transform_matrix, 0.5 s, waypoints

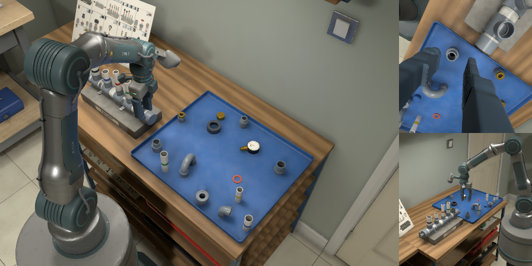R 464 136 191, 0 0 -100, 96 29 0, 37. Base. Camera -138 -607 1209, 48 40 -78, 65 -76 1
matrix: -0.285 0.958 -0.002 0.464 0.958 0.285 0.002 0.136 0.003 -0.001 -1.000 0.191; gripper: 0.037
base: 0.000 0.000 0.000

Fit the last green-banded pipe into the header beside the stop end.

matrix: -0.236 0.972 -0.003 0.414 0.972 0.236 -0.003 0.000 -0.002 -0.003 -1.000 0.126; gripper: 0.040
